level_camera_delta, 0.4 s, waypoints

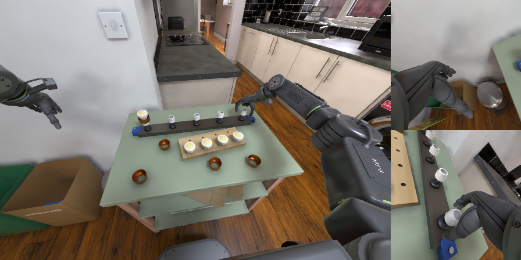R 258 420 563, -3 100 0, -81 -3 59, 61, tips 12 2 105, 20 76 105, 5 76 105, -9 35 52, -18 33 48. L -447 268 329, 0 100 0, 61 0 -80, 81, tips 13 10 103, 18 -89 104, 3 -90 105, -11 -90 102, -24 -88 86. Base. Head -9 44. Camera 490, 0 70 71, 100 0 0

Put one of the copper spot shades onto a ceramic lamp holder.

R499476490500496500501t500500500i500500500m500500500r500500502l500500502 L500500500 B500500500 E499500
